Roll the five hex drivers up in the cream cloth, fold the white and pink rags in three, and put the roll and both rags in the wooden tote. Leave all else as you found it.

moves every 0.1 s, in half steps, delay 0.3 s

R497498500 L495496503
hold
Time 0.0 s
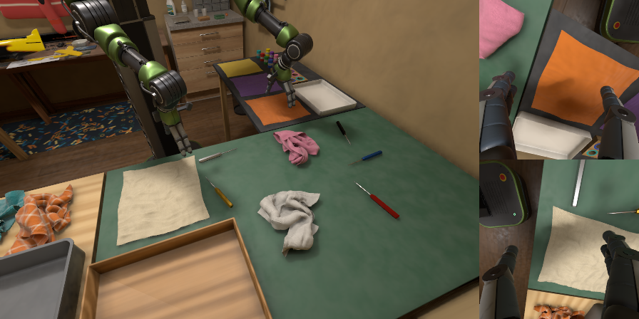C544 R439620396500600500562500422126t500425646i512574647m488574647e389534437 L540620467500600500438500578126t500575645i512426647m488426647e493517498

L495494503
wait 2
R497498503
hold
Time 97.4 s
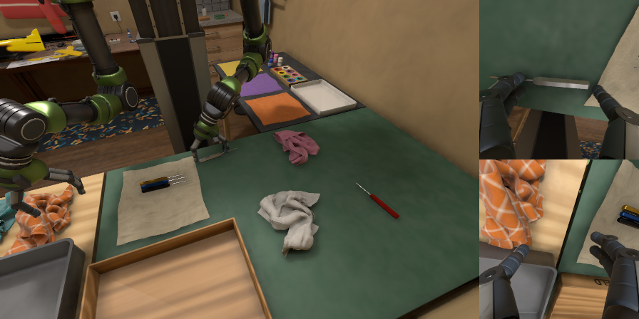C544 R372616331507600505578492563095t500444646i512555647m488555646e391588420 L466642402500600501410501456104t500561646i512440647m488440647e516576488

L499512502
L500508500
L500504500
hold
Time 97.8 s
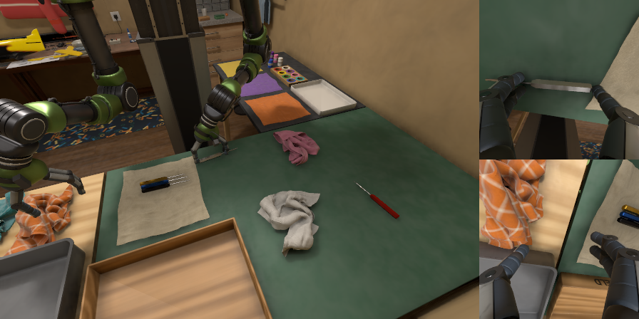C544 R372616331507600505578492563095t500444646i512555647m488555646e391588420 L466645402500600501410501456104t500561646i512440647m488440647e516576487

Lt500501500
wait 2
Lt500496500i500505500m500505500
hold
Li500505500
Lt500495500i500505500m500505500
Li500506500m500505500
Lt500495500i500506500m500505500
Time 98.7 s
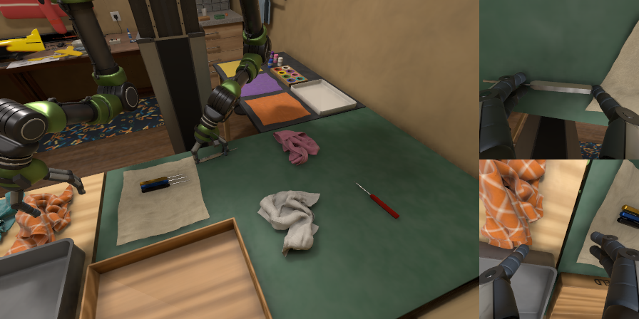C544 R372616331507600505578492563095t500444646i512555647m488555646e391588420 L466645402500600500410500456100t500559646i512443646m488443646e516576487

Lt500495500i500506500m500506500
Lt500495500i500506500m500506500
Lt500499500i500506500m500506500
Li500506500m500506500
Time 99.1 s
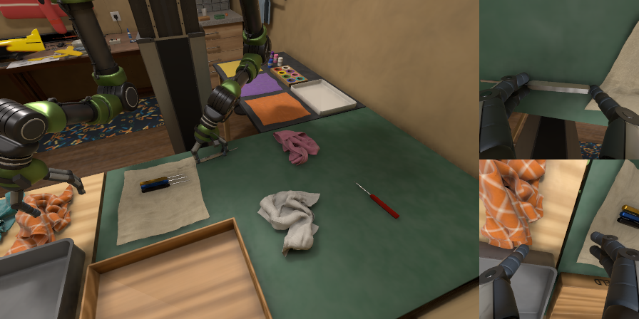C544 R372616331507600505578492563095t500444646i512555647m488555646e391588420 L466645402500600501410501456091t500555645i512447646m488446646e516576487

Li500506500m500506500
Li500507501m500506501
Lm500507501
hold
Lt500499500
hold
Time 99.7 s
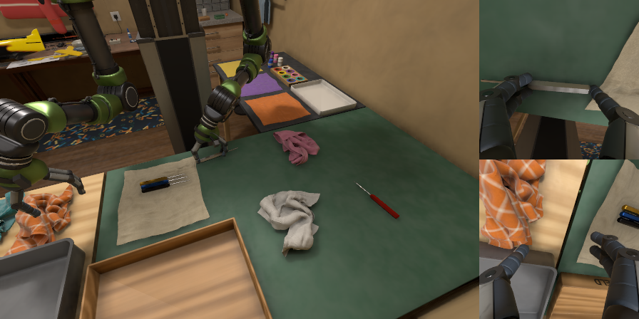C544 R372616331507600505578492563095t500444646i512555647m488555646e391588420 L466645402501600501410501456087t500555645i512452646m488451646e516576487

hold
Li500501500
Lt500497501m500501500
Lt500492501i500505500m500505500
Lt500488501i500509500m500508500
L499502502t500487500i500510500m500510500
Lt500487500i500510500m500510500
Lm500510500
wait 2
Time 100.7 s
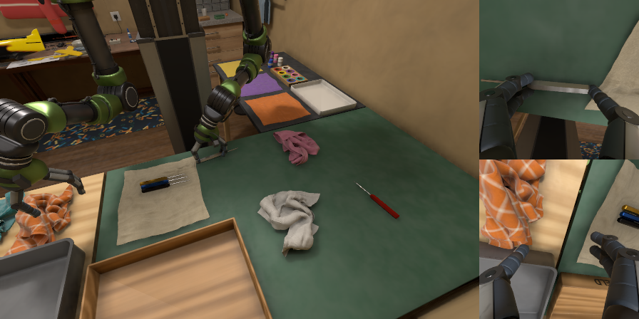C544 R372616331507600505578492563095t500444646i512555647m488555646e391588420 L466645402501600501410501456083t500553645i512453646m488453647e516577487

L501500502
L501498502
L501494502
L499492502
L499486502
L499482502t500487500i500510500m500510500
L502474501i500511499m500510499
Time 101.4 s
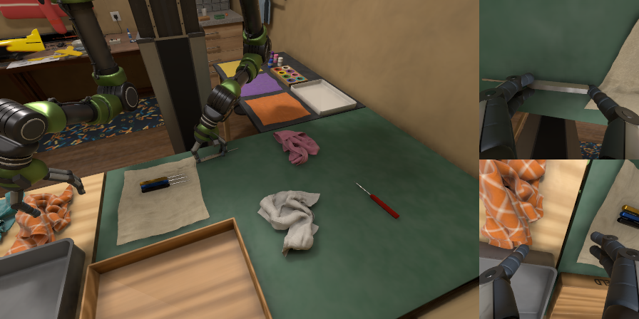C544 R372616331507600505578492563095t500444646i512555647m488555646e391588420 L466645402501600501410501456081t500552645i512454647m488454647e516576487

L502470501
L500470500
L499476502
L499484502
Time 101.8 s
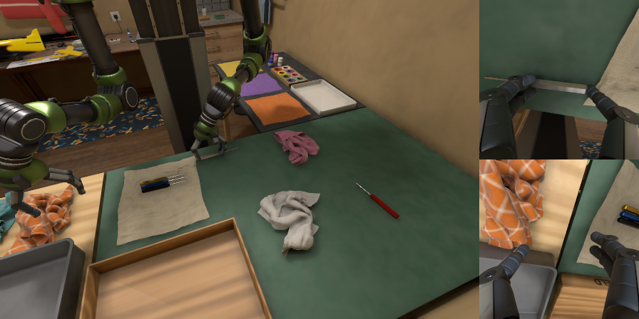C544 R372616331507600505578492563095t500444646i512555647m488555646e391588420 L466642402500600501410501456076t500550645i512456647m488456647e516576488

hold
hold
hold
L480496489
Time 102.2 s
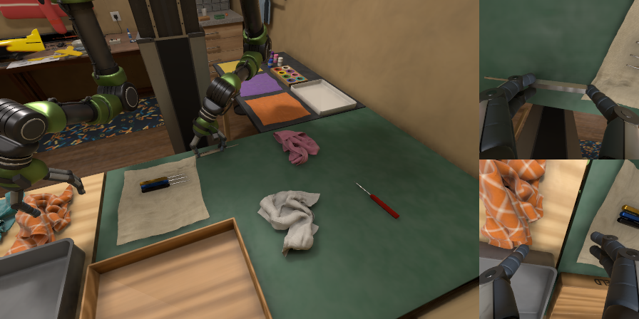C544 R372616331507600505578492563095t500444646i512555647m488555646e391588420 L466638402500600500410500456076t500550645i512456647m488457647e516576488

L462492473500502500500
L432486453500506500500
L411482437500510500500
L396482431499510502500
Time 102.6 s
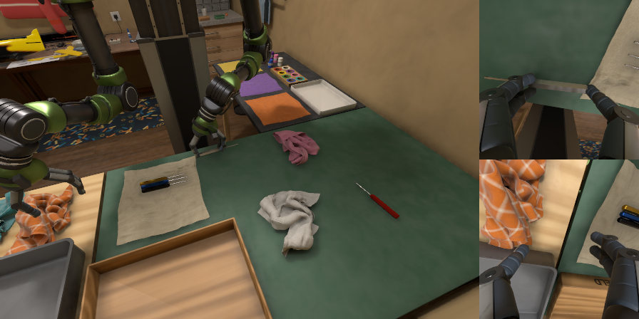C544 R372616331507600505578492563095t500444646i512555647m488555646e391588420 L465637401500600500410501456076t500550645i512456647m488457647e516576488

L394484431499510502500
L397490435499510502500
L402496439498510501500
L405500444499508502500
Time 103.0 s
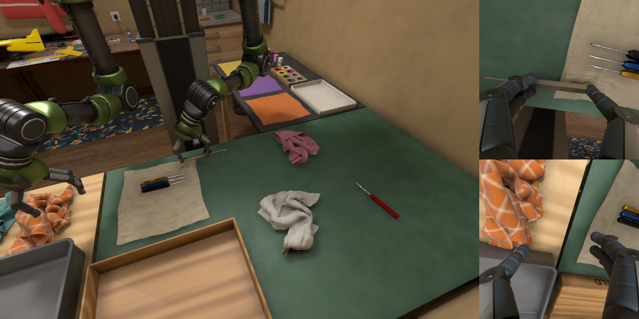C544 R372616331507600505578492563095t500444646i512555647m488555646e391588420 L451635391500600500408500460076t500550645i512456647m488457647e514583472

L407502444499508502500
L407502444499508502500
L409502445499508502500
L421504454497506503500
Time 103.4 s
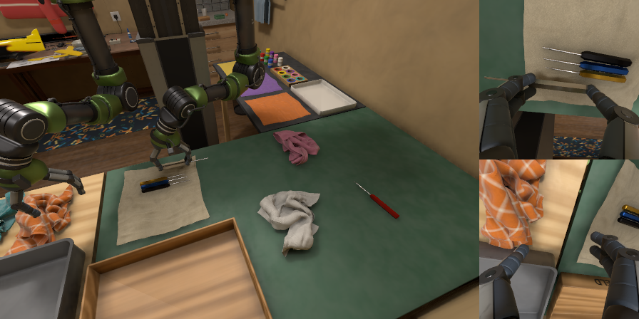C544 R372616331507600505578492563095t500444646i512555647m488555646e391588420 L435635380500600500406500465076t500550645i512456647m488457647e505587456

L439508465
L464512480499504502500
L484516490499502502500
L496520499
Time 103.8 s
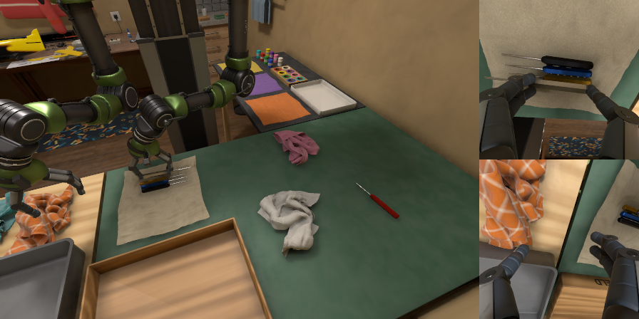C544 R372616331507600505578491563095t500444646i512555647m488555646e391588420 L420635372499600500405499469076t500550645i512456647m488457647e495588443

L500520500
L501518502
L501514502
L501508502
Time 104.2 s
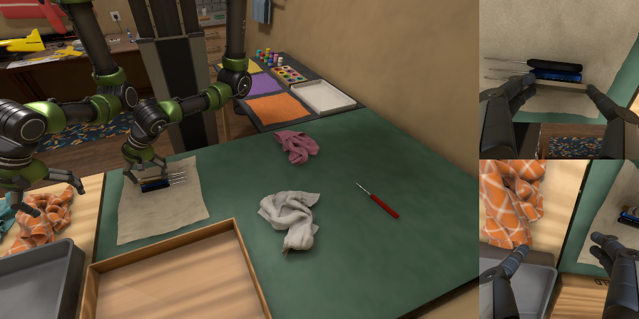C544 R372616331507600505578491563095t500444646i512555647m488555646e391588420 L417638370499600500405499470076t500550645i512456647m488457647e492588439

hold
hold
hold
Lt500490500i500508500m500507500
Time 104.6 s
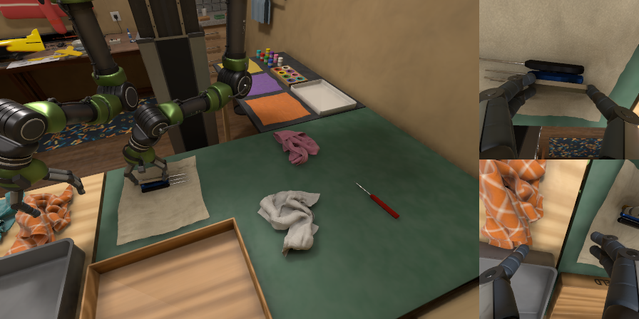C544 R372616331507600505578491563095t500444646i512555647m488555646e391588420 L417640370499600500405498470076t500550645i512456646m488457646e492588439

Lt500499501i500498501m500498501
Lt500508501i500487501m500487501
Lt500512500i500484500m500484500
Lt500511499i500483499m500483499
Lt500506499i500487499m500487498
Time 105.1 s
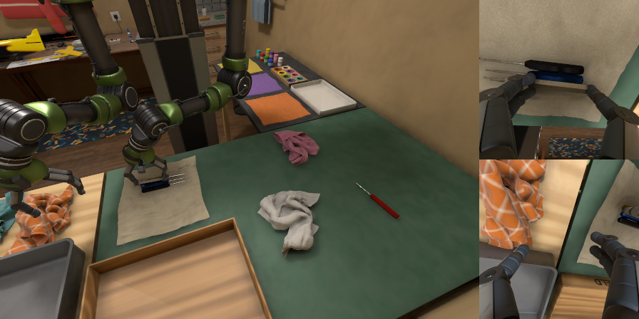C544 R372616331507600505578491563095t500444646i512555647m488555646e391588420 L417640369499600500405499470077t500550645i512456646m488456647e492588439

Li500495500m500495499
Li500501500m500501500
hold
hold
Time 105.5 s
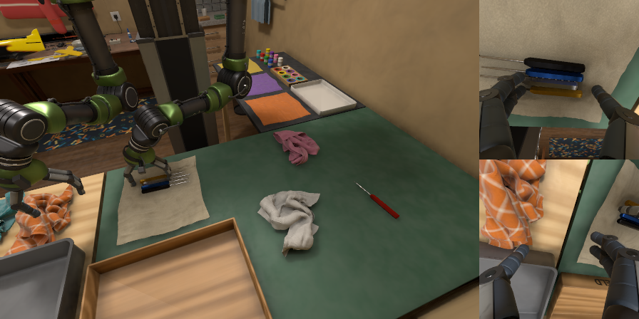C544 R372616331507600505578491563095t500444646i512555647m488555646e391588420 L417641369499600500405499470106t500561645i512438646m488438647e492588439

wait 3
L501494502
L501488502
L501482502
L499478502
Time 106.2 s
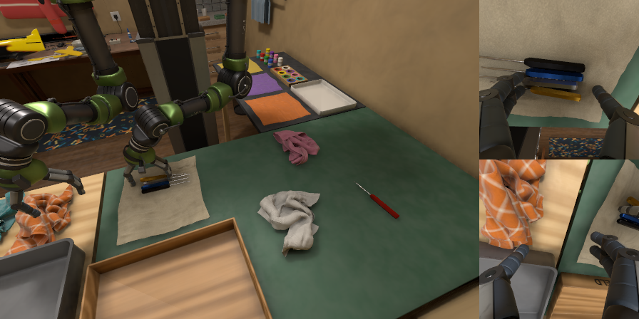C544 R372616331507600505578491563095t500444646i512555647m488555646e391588420 L417641370498600500405498470105t500562645i512439646m488439646e492588439

L499478502
L499478502
L502482501
L501486502
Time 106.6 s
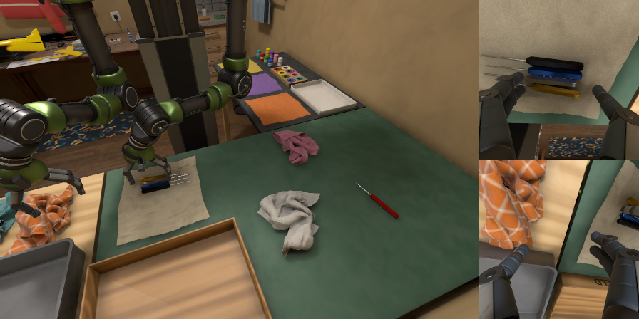C544 R372616331507600505578491563095t500444646i512555647m488555646e391588420 L417638370498600500405498470105t500562645i512439646m488439646e492588440

hold
hold
hold
hold
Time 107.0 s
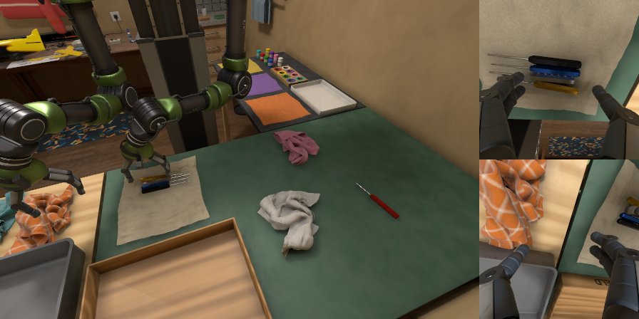C544 R372616331507600505578491563095t500444646i512555647m488555646e391588420 L417635370498600500405498470105t500562645i512439646m488439646e492588439

L517494498500496500500
L539490494500490500500
L569486489501482498500
L590482487501478498500
L603478486501474498500
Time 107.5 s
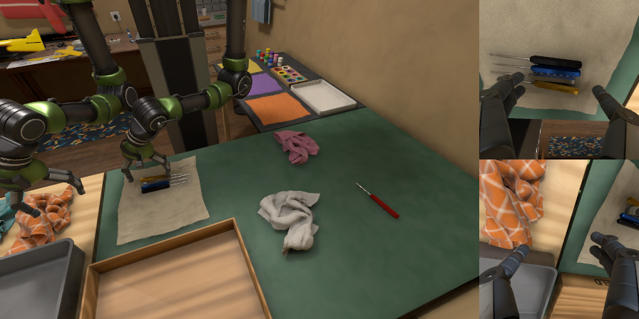C544 R372616331507600505578491563095t500444646i512555647m488555646e391588420 L418635369498600500405498469105t500562645i512439646m488439646e492588439

L610476484501472498500
L610476484501472498500
L610478484501472498500
L610478484499472498500
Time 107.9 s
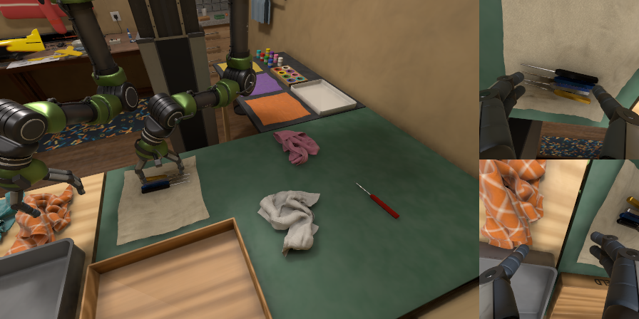C544 R372616331507600505578491563095t500444646i512555647m488555646e391588420 L432632367499600500410499457105t500562645i512439646m488439646e497588444

L610478484499470498500
L612480484501470498500
L614482485501470498500
L615486487501468498500
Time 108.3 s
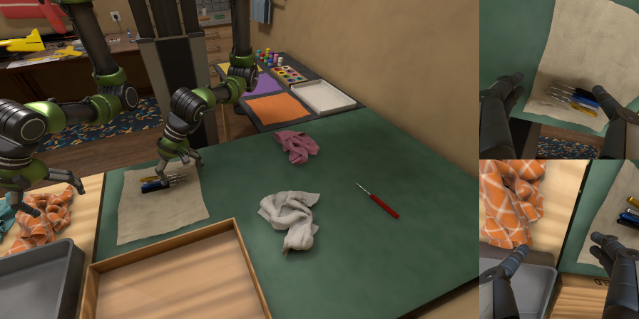C544 R372616331507600505578491563095t500444646i512555647m488555646e391588420 L450628364499600500418499443105t500562645i512439646m488439646e500588450

L617490488499466498500
L619492488499466498500
L619494488501466498500
L619492488501466498500
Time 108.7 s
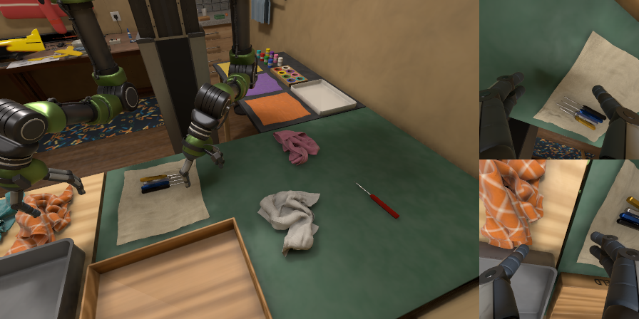C544 R372616331507600505578491563095t500444646i512555647m488555646e391588420 L469625361499600500429500429105t500562645i512439646m488439646e500588455

L620494486501464498500
L621492487499464498500
L621494489499464498500
L621494489501466498500
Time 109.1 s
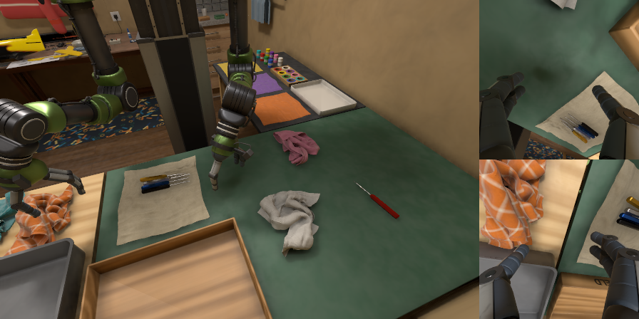C544 R372616331507600505578491563095t500444646i512555647m488555646e391588420 L488624359499600500444500417105t500562645i512439646m488439646e498587457

L619494488501466498500
L620492486501466498500
L620492486501466498500
L620496486501466498500
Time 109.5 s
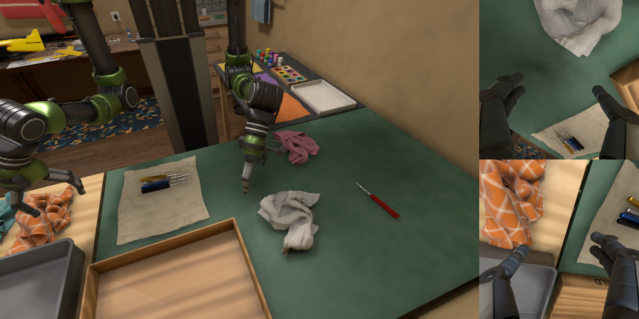C544 R372616331507600505578491563095t500444646i512555647m488555646e391588420 L508624356499600500462500407105t500562645i512439646m488439646e495588455

L620498486501466498500
L620502484499466498500
L621504480499468498500
L619508480499468498500
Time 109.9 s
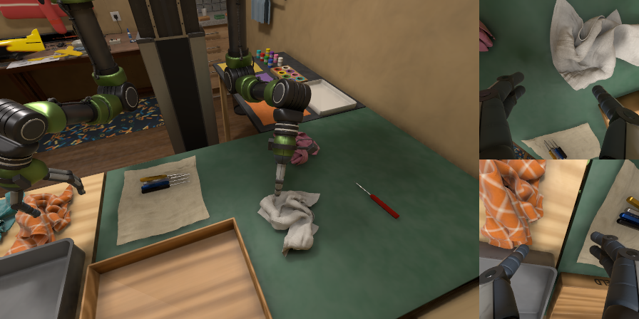C544 R372616331507600505578491563095t500444646i512555647m488555646e391588420 L528623354500600500481500402105t500562645i512439646m488439646e496588448

L620508478500468500500
L620508478500468500500
L622508478500468500500
L619508480501468498500
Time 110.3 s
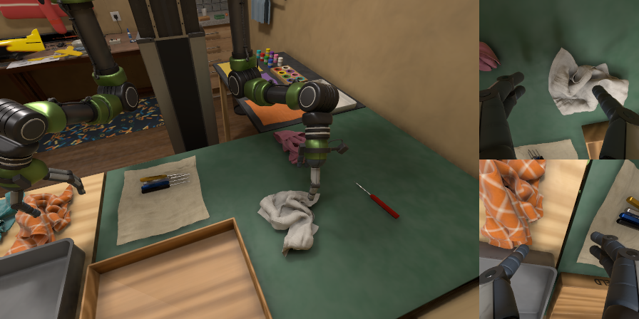C544 R372616331507600505578492563095t500444646i512555647m488555646e391588420 L548624350500600500499500400105t500562645i512439646m488439646e501588439

L619508480499468498500
L619508480499470498500
L617508479499470498500
L610512482501472498500
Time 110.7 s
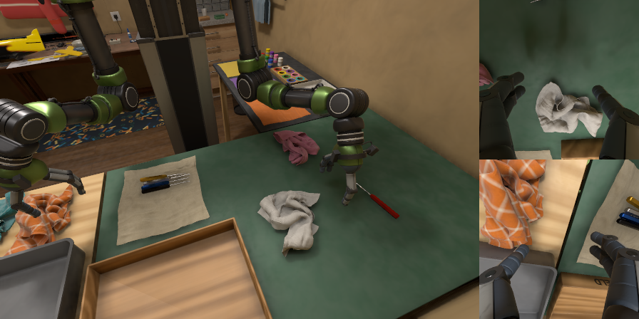C544 R373616331507600505578492563095t500444646i512555647m488555646e391588420 L568626346499600500518501402105t500562645i512439646m488439646e510586430

L598516482501474498500
L582522487501478498500
L570528487499482498500
L561532489499484498500
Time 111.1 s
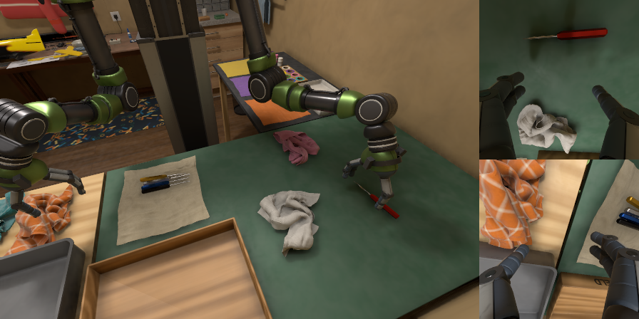C544 R373616331507600505578492563095t500444646i512555647m488555646e391588420 L587628343500600500534500406105t500562645i512439646m488439646e520582422

L556534490498486499500
L547530494500488500500
L538522496500492500500
L521512497501494498500
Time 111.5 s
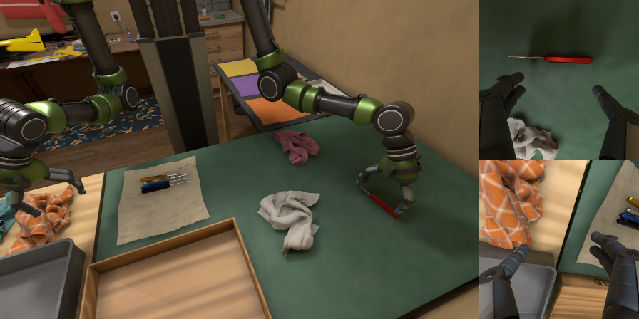C544 R373616331507600505578492563095t500444646i512555647m488555646e391588420 L599633340500600500544500410105t500562645i512439646m488439647e528578417

hold
hold
hold
hold
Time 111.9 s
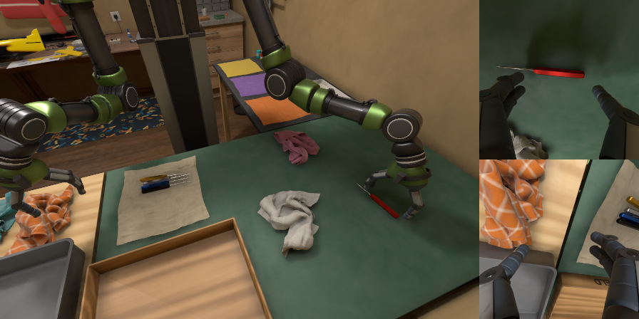C544 R373616331507600505578492563095t500444646i512555647m488555646e391588420 L605637340500600501548501412105t500562645i512439646m488439647e533575413

hold
L501502502
L503506505
L506512508
L508518508
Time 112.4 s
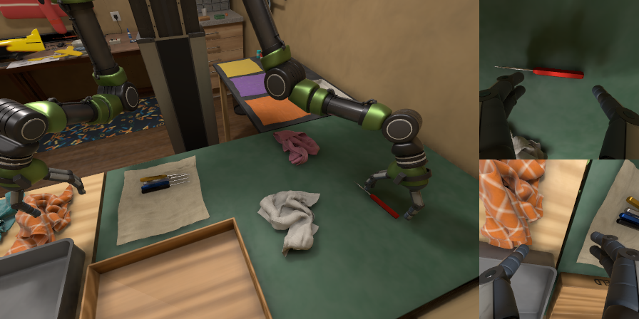C544 R373616331507600505578492563095t500444646i512555647m488555646e391588420 L605637339500600500548500413105t500562645i512439646m488439647e533575413

L508518508498502499500
L506514508
hold
L501502504500500500500
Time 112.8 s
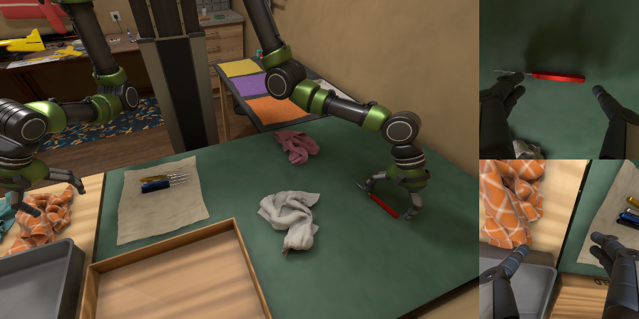C544 R373616331507600505578492563095t500444646i512555647m488555646e391588420 L606639340500600501548500412105t500562645i512439646m488439647e533575413

hold
hold
hold
hold
hold
